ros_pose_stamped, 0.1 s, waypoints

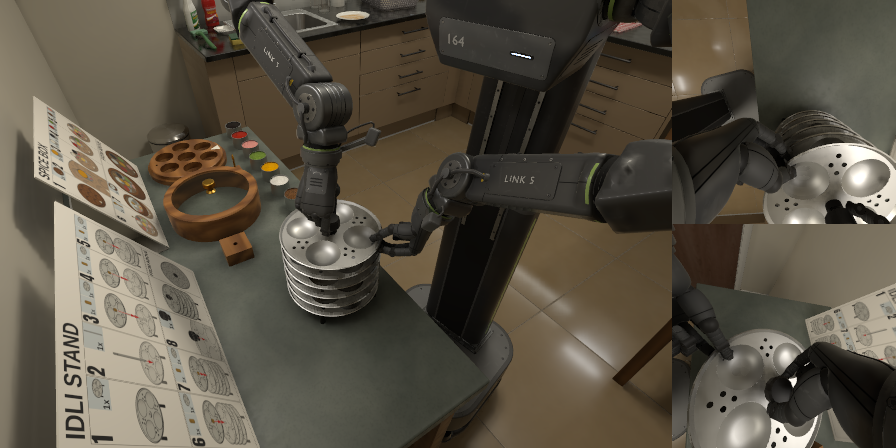R 415 -82 190, -29 -17 -94, 81 49 -33, 18, tips 11 19 104, 12 61 105, 6 37 53, -8 34 48, -18 34 44. L 368 -11 156, 43 -82 -37, 23 -30 93, 0, tips 13 -32 103, 20 -41 103, 5 -43 104, -8 -32 49, -18 -35 43. Base. Camera 746 297 632, -50 -55 -67, -72 69 -2
right_pose: {position: {x: 0.4147, y: -0.0819, z: 0.1896}, orientation: {x: -0.484, y: -0.858, z: 0.146, w: 0.086}}
right_gripper: {position: 0.0177}
right_thumb: {thumb_x: 0.0113, thumb_y: 0.0188, thumb_z: 0.1042}
right_index: {index_x: 0.0120, index_y: 0.0610, index_z: 0.1053}
right_middle: {middle_x: 0.0057, middle_y: 0.0372, middle_z: 0.0529}
right_ring: {ring_x: -0.0081, ring_y: 0.0344, ring_z: 0.0477}
right_little: {little_x: -0.0180, little_y: 0.0339, little_z: 0.0436}
left_pose: {position: {x: 0.3684, y: -0.0110, z: 0.1561}, orientation: {x: 0.797, y: 0.225, z: 0.117, w: 0.549}}
left_gripper: {position: 0.0000}
left_thumb: {thumb_x: 0.0127, thumb_y: -0.0324, thumb_z: 0.1032}
left_index: {index_x: 0.0200, index_y: -0.0415, index_z: 0.1031}
left_middle: {middle_x: 0.0047, middle_y: -0.0428, middle_z: 0.1037}
left_ring: {ring_x: -0.0083, ring_y: -0.0320, ring_z: 0.0489}
left_little: {little_x: -0.0183, little_y: -0.0353, little_z: 0.0430}
base: {forward: 0.0000, left: 0.0000, turn_left: 0.000}

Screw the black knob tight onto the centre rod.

right_pose: {position: {x: 0.4141, y: -0.0817, z: 0.1900}, orientation: {x: -0.740, y: -0.651, z: 0.107, w: 0.127}}
right_gripper: {position: 0.0030}
right_thumb: {thumb_x: 0.0145, thumb_y: 0.0329, thumb_z: 0.1011}
right_index: {index_x: 0.0144, index_y: 0.0443, index_z: 0.1013}
right_middle: {middle_x: 0.0057, middle_y: 0.0373, middle_z: 0.0529}
right_ring: {ring_x: -0.0082, ring_y: 0.0346, ring_z: 0.0474}
right_little: {little_x: -0.0177, little_y: 0.0340, little_z: 0.0436}
left_pose: {position: {x: 0.3681, y: -0.0108, z: 0.1567}, orientation: {x: 0.796, y: 0.225, z: 0.120, w: 0.548}}
left_thumb: {thumb_x: 0.0148, thumb_y: -0.0583, thumb_z: 0.0895}
left_index: {index_x: 0.0170, index_y: -0.0324, index_z: 0.0984}
left_middle: {middle_x: 0.0040, middle_y: -0.0315, middle_z: 0.0959}
left_ring: {ring_x: -0.0085, ring_y: -0.0327, ring_z: 0.0487}
left_little: {little_x: -0.0178, little_y: -0.0345, little_z: 0.0426}
base: {forward: 0.0006, left: 0.0007, turn_left: 0.000}
